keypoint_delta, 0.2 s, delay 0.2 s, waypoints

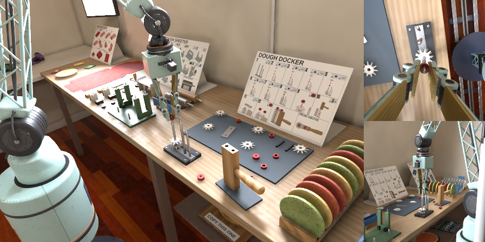R -107 495 931, 0 100 -1, -93 -1 -37, 19. Camera 672, -6 50 87, 99 13 0

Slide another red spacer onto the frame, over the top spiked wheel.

R498580499495499498513501505
